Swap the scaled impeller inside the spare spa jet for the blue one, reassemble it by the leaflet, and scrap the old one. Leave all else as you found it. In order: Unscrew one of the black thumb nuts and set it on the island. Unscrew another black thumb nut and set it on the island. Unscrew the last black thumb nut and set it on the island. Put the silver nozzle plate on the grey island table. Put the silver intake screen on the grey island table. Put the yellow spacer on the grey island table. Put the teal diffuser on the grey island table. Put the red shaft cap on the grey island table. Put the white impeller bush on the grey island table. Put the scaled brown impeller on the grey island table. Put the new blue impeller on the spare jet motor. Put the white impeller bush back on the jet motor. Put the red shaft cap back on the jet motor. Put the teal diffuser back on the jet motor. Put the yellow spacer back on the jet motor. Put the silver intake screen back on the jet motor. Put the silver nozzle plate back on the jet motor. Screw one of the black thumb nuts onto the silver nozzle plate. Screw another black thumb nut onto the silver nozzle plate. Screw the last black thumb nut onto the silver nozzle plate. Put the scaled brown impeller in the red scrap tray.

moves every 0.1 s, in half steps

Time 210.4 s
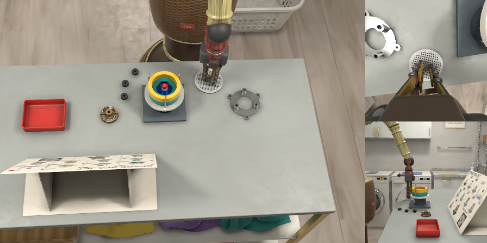C564 R543878479500600501400500504014e537717530

R500472503
R497448503
R497424503
R496406502500500500500
R493394499
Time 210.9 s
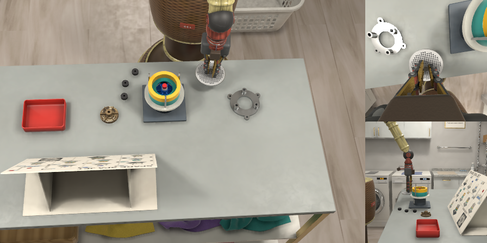C564 R543863479500600499400500503015e535708541

R482390493
R469394484
R451406471
R432424459
R419446450
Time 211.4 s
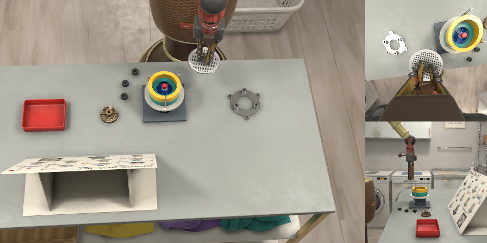C564 R533837473501600500400501503014e530699553

R410468445
R406486444
R409498447
R418504455
R432508465
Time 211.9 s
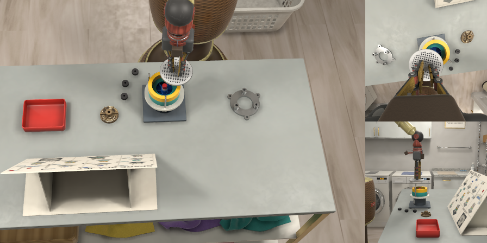C564 R510834458501600501400501504014e522703542

R453512475
R472516486
R486512495
R494504500
hold
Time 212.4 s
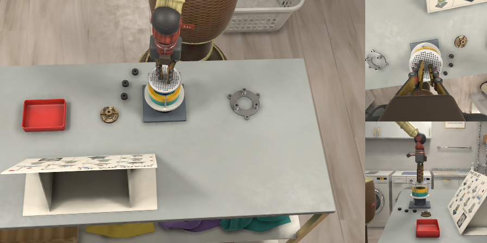C564 R503838454500600500400500504014e519705538

hold
R500498500
hold
R499502502
R499506502
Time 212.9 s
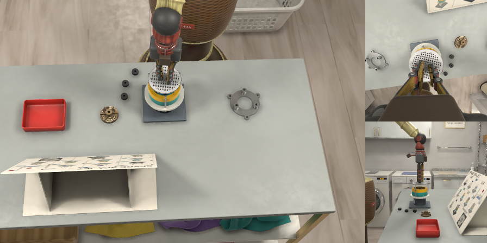C564 R503838454500600500400500503014e519706537

R497508503
R499508502
R500508503
R500508503
R499508504
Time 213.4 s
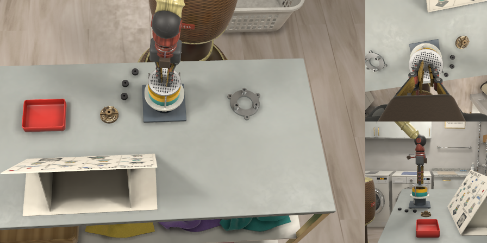C564 R503841454500600500400500503014e519707536

R499508504
R499508502
R499508502
R499508502
R499508502
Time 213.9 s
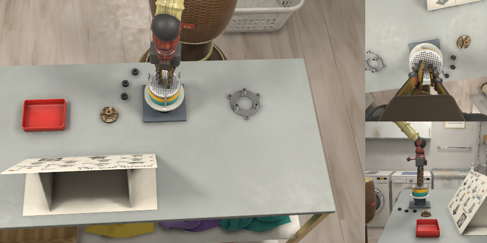C564 R503845454500600500400500503014e519708534

R500506503
R499502504
hold
R500496503
hold
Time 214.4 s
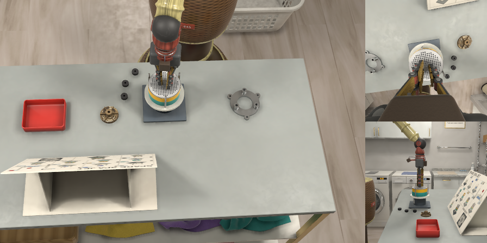C564 R503846454500600500400500504014e518709533

R499496502
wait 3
R499496502500500500540
R499496502500498500540
R500498503500498500540
R500498503498500499540
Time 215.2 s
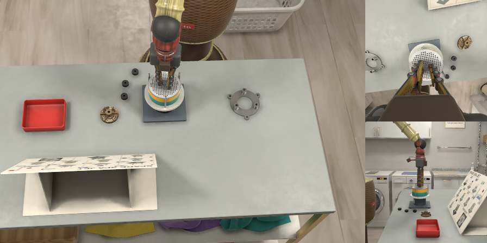C564 R503846454500600500400500503022e518709533

R499496504498500499540
R497494503500500500540
R499482502500502500540
R502466501500502500540
R505446504500500500540
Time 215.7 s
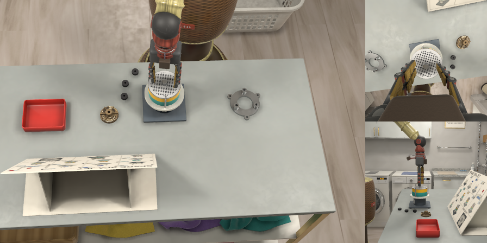C564 R503841454500600500400500504065e519707535

R513440503500500500540
R541452504500500500540
R574470504500500500540
R598488503500500500533
R608500504
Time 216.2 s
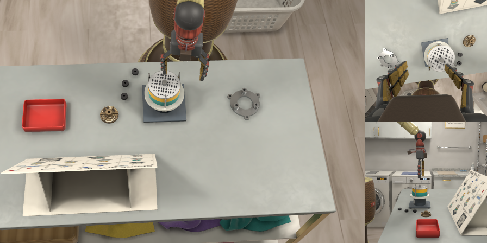C564 R521832454499600500400499504109e525703541

R608514507
R605524507
R600538507
R595550506
R590560507
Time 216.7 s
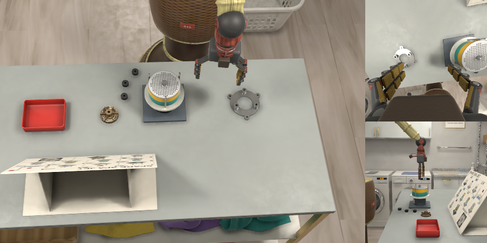C564 R549843456499600500400499504120e536706538

R585564506
R585566506
R584568507
R577570506
R564570506
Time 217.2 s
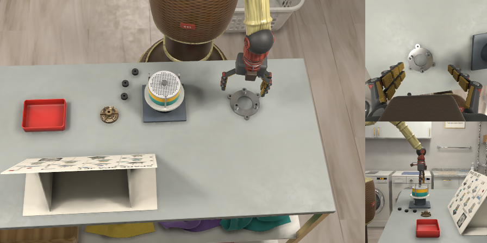C564 R572862457499600500400499504120e548715528

R539566504
R514560502
R502544501
R497528503
R499510502
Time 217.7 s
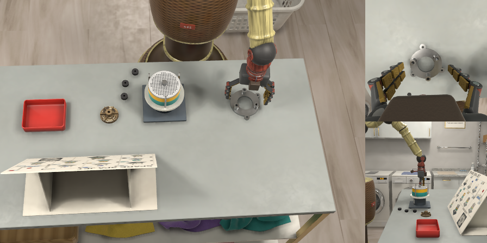C564 R575875457500600500400500504120e553723521

hold
R499498502500500500500
hold
hold
R499508502
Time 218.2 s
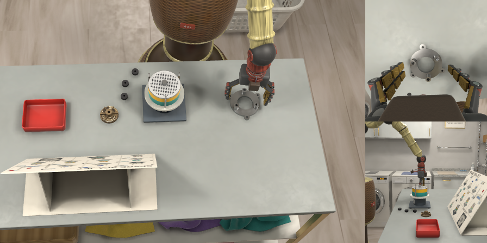C564 R575875457500600500400500504120e553724520

R499520504
R499526504
R499522502
R499516502
R499510502
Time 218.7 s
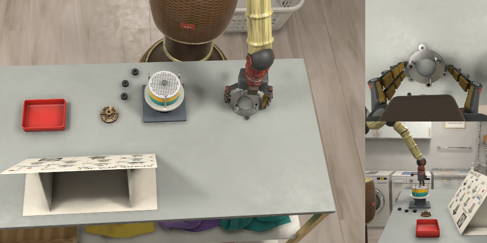C564 R575882457500600500400500504120e554728517

R499502502
hold
hold
R497496503500500500477
hold
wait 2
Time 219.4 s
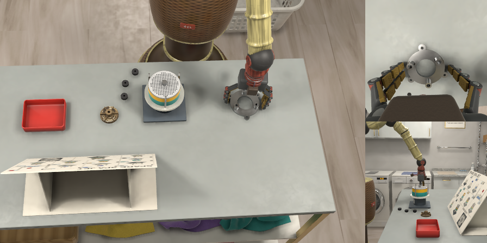C564 R575882457500600500400500504120e554728517

hold
hold
hold
hold
hold
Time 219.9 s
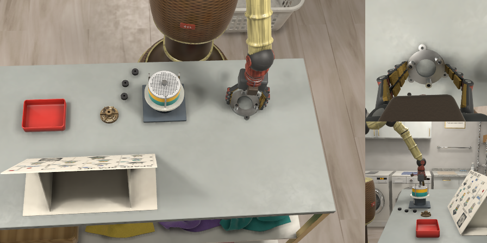C564 R575882457500600500400500504105e554728517

hold
R499490502498500499490
R499476502
R496456502500500500500
R492436503
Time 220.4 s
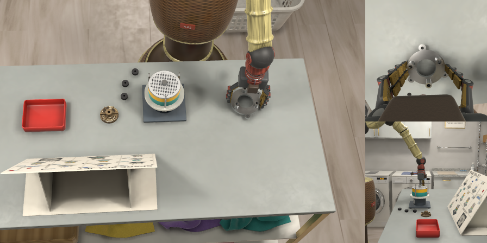C564 R575878457500600500400500503104e553725519

R477422502
R459414501
R445412499
R439412500
R435414499
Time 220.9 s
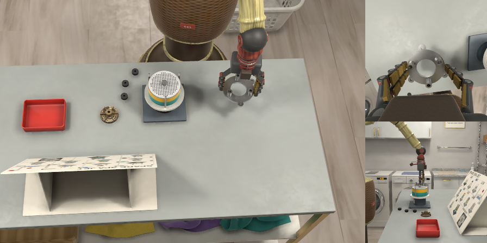C564 R564856456501600499400501503104e545713530

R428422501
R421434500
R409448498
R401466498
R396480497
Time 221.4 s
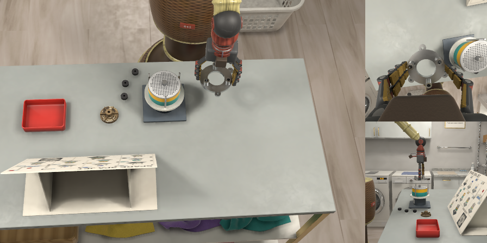C564 R542840456501600500400501503104e534705538

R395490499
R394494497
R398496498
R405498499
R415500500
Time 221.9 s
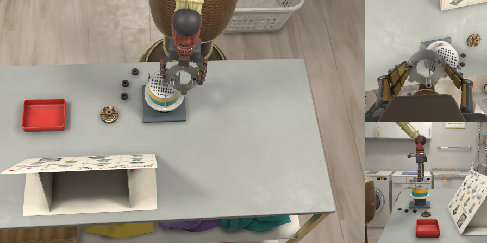C564 R515839454501600500400501503104e524705538

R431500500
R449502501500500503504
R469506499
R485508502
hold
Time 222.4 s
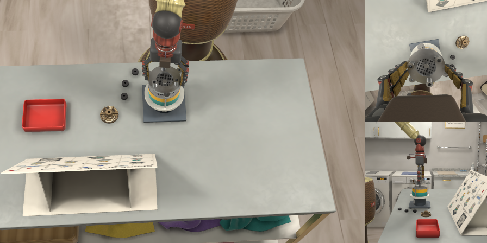C564 R503841454500600500400500503103e519707536

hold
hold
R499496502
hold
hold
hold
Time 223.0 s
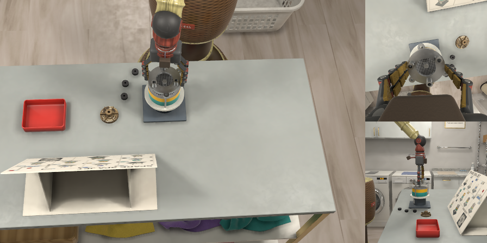C564 R503841454500600500400499503103e519707536

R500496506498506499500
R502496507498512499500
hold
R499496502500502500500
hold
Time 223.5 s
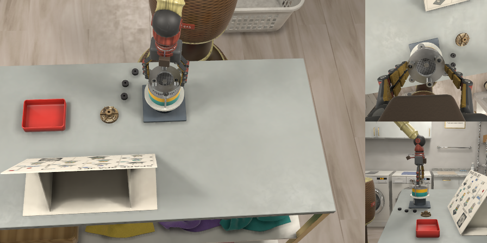C564 R503841455500600500400500509103e519707536

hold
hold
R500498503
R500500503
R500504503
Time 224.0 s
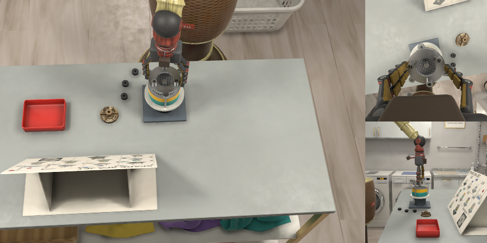C564 R503842454500600500400500509103e519707536

R499506502
R497508503
R497508503
R500508503
R500506503
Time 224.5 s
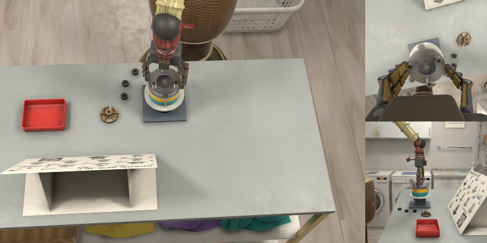C564 R503845454500600500400500509103e519708535

R499506502
R499508502
R499508502
R499508502
R500510503
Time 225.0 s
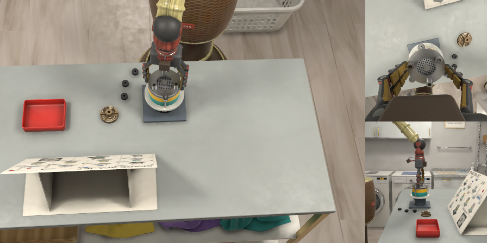C564 R503847454499600500400499509103e519709533

R499498502500500500500
hold
hold
R497496503498500499500
hold
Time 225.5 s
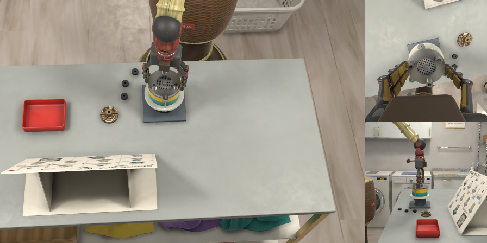C564 R503847454500600500400500509103e519709533

R499494502
hold
R500496503
R502496504
hold
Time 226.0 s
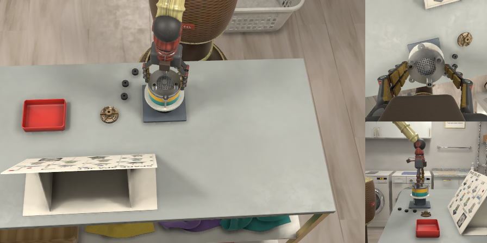C564 R503847454499600500400500509103e519709534

R500498503
R500502503501500498500
R500506503
R500506503
R500502503
